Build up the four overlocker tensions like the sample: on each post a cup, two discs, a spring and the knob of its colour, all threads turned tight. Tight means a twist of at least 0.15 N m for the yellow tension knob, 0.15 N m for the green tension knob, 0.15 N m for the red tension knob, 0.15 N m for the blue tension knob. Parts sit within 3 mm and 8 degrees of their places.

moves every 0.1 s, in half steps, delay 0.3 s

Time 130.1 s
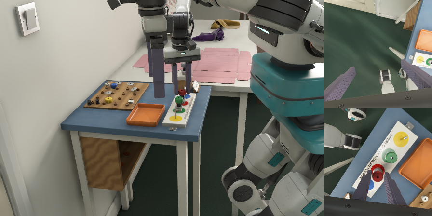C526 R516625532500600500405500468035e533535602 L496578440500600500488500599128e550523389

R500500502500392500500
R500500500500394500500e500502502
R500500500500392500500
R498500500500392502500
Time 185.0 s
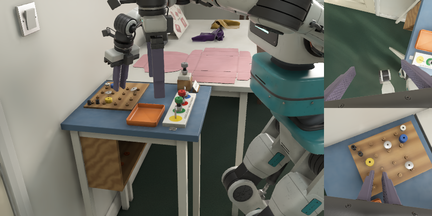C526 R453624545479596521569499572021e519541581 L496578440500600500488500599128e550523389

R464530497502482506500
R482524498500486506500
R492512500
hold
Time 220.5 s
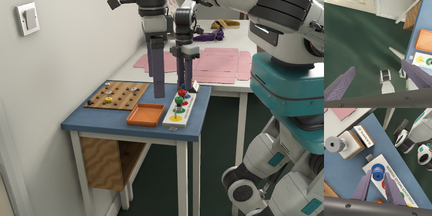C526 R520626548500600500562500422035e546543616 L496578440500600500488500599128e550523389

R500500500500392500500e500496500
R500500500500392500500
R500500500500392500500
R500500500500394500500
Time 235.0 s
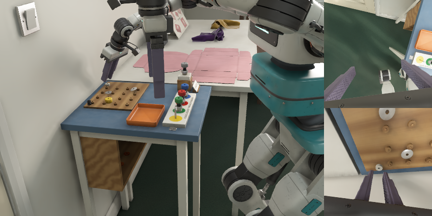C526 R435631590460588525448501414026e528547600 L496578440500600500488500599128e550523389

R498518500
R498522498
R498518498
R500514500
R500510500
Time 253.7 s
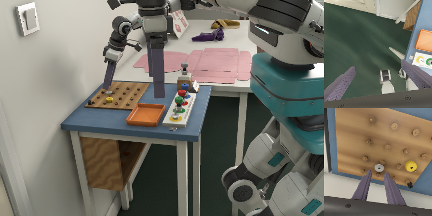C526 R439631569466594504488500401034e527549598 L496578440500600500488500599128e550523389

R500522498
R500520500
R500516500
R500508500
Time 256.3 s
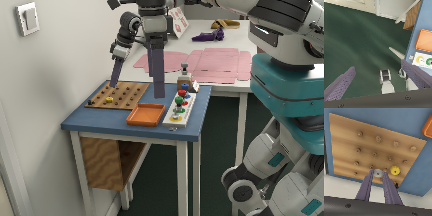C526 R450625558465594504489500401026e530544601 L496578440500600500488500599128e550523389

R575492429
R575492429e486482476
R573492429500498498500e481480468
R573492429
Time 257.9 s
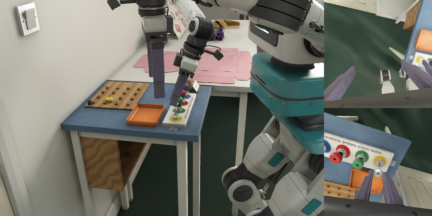C526 R508622502466594503491500400026e517535570 L496578440500600500488500599128e550523389

R500502500
R500506500
R500510500
R500512500
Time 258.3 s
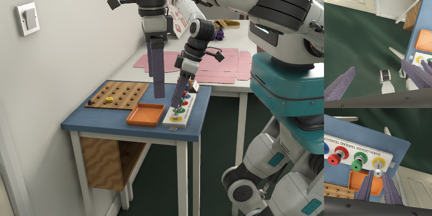C526 R508622502466594503491500400026e517535570 L496578440500600500488500599128e550523389

R500516500
R500522500
R500524500
R500526500
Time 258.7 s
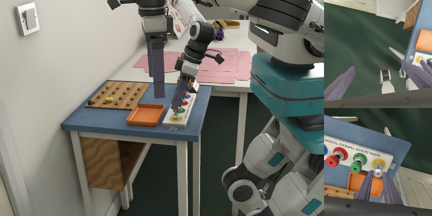C526 R508625502466594503491500400026e517537570 L496578440500600500488500599128e550523389

R500530500
R500530500
R500510500
hold
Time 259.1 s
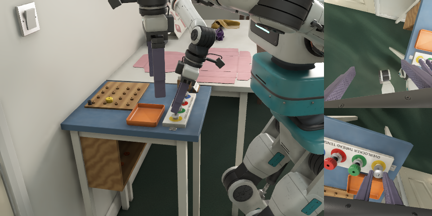C526 R508629502465594504491500400026e516539569 L496578440500600500488500599128e550523389

hold
hold
R500500500500500500510
R500500500500500500508
hold
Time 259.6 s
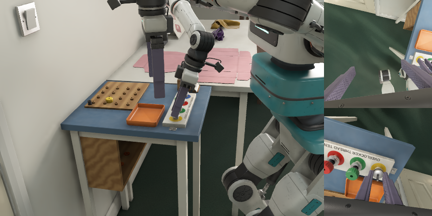C526 R508631502466594503491500400026e516541569 L496578440500600500488500599128e550523389

hold
R500494500
R500484500
R500472500e506474500
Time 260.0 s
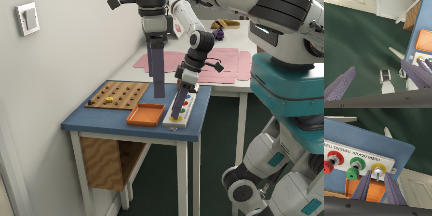C526 R508631502466594503491500400036e516541569 L496578440500600500488500599128e550523389

R500458500e508468504
R484458508500496500487
R454468525500492502500
R429482541500488504500
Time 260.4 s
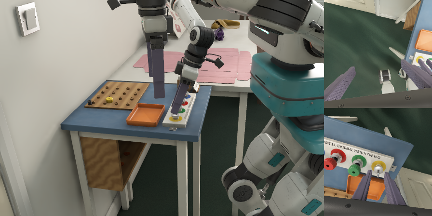C526 R508627502466594503491500400034e516538569 L496578440500600500488500599128e550523389

R413494549500484504500
R407504552500482504500
R405508552500480504500e521514550
R403506550500480506500e519512540
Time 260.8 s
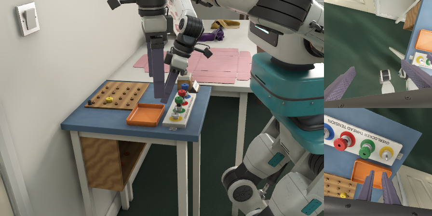C526 R497620509464593500498500400021e519535578 L496578440500600500488500599128e550523389

R401504546500482506500e517510536
R403506546500482506500
R401506546498480506500
R401504544498480506500
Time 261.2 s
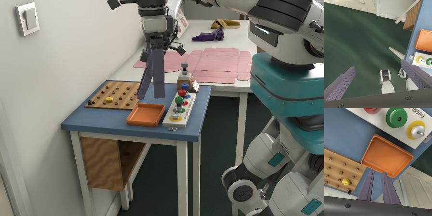C526 R472622521461592494514500401021e525539592 L496578440500600500488500599128e550523389

R401504542500482506500
R401506542500482506500
R401506540498480506500
R409512537498480506500
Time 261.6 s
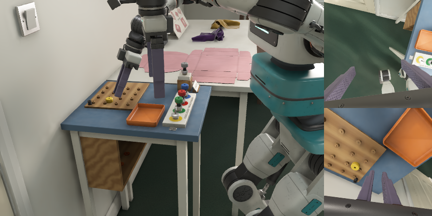C526 R453623530460591488527500404021e526542594 L496578440500600500488500599128e550523389

R421518533498480506500
R440524523498482506500
R464528513498486506500
R482524504500490504500
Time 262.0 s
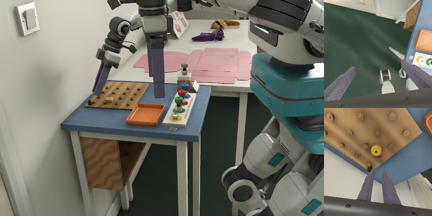C526 R430626540459589480542500409021e522551589 L496578440500600500488500599128e550523389

R494512498500494502500
hold
hold
hold
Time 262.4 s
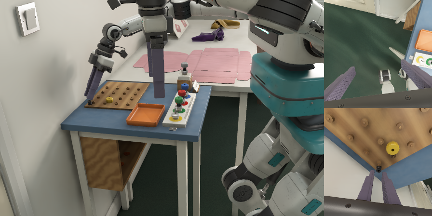C526 R425631542459588477549500413021e520556587 L496578440500600500488500599128e550523389

R498506500
R498512498
R500516496
R500516500
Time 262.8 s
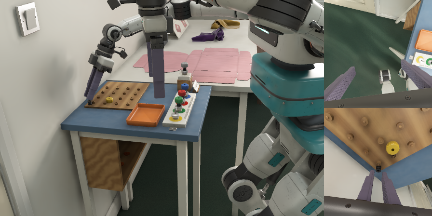C526 R425631542458588476550500413021e520556587 L496578440500600500488500599128e550523389

R500512502
R498508500
hold
hold
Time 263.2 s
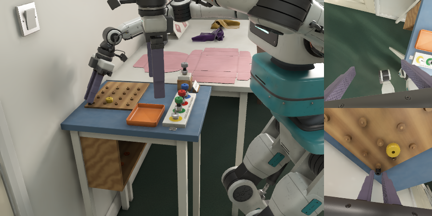C526 R425634541458588476550500413021e520558586 L496578440500600500488500599128e550523389

R502500500500500500491
hold
R500500500
hold
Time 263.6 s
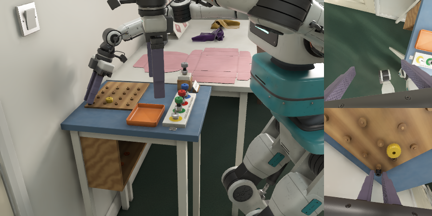C526 R424635541458588476550500413021e520558585 L496578440500600500488500599128e550523389

hold
hold
R500482500
R504466498
R518456492500502500500e508466520
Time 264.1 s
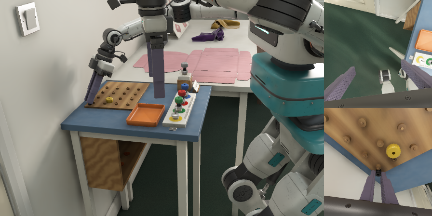C526 R424635541458588476549500413015e520558585 L496578440500600500488500599128e550523389

R538458485500504500500e514458530
R562464475500506500500
R581478467500508498500
R589486461500508498500
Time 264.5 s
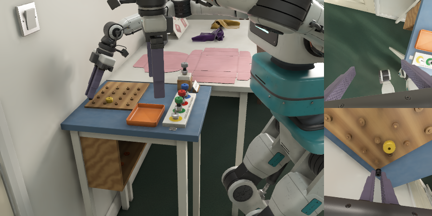C526 R427627540458588477549500413015e521554588 L496578440500600500488500599128e550523389

R591492461500508500500
R591494461500508500500
R591494461500508498500
R591494459500508498500
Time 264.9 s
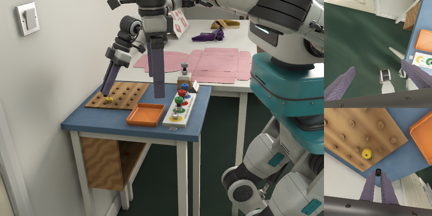C526 R445623532456588480543501410015e526546596 L496578440500600500488500599128e550523389

R591492459500508498500e502484498
R591492457498508498500e498482492
R589492457500508498500
R589494457500508498500
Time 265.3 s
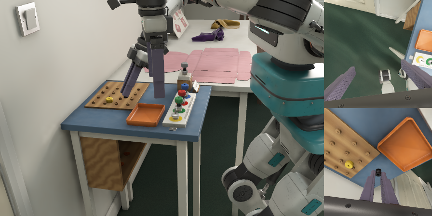C526 R465621524455587482537501407015e529543600 L496578440500600500488500599128e550523389

R587492455500508498500
R587492455500508498500e475486454
R583494455500508498500e473482444
R573498459500508500500
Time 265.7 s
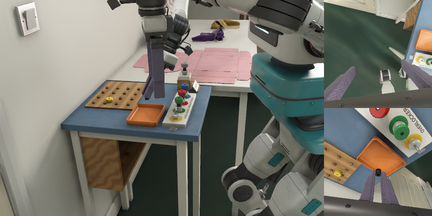C526 R488619513454588485531500405015e526539595 L496578440500600500488500599128e550523389

R561504465500508500500
R542512475500508498500
R526518486500506498500
R512512494
